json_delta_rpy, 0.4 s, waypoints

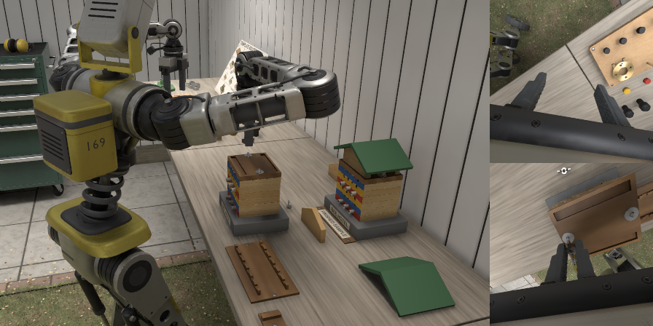R 331 -173 210, 0 0 -100, -66 -75 0, 14. L 470 305 232, 0 0 -100, 97 25 0, 74. Base. Camera -539 -956 666, 67 62 -41, 68 -73 1

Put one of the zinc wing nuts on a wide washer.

{"right": {"position": {"x": 3.4, "y": 2.2, "z": -10.1}, "grip": 0.09}, "left": {"position": {"x": 0.0, "y": 0.1, "z": -0.1}}, "base": {"forward": -0.2, "left": -0.1, "turn_left": 0.0}}
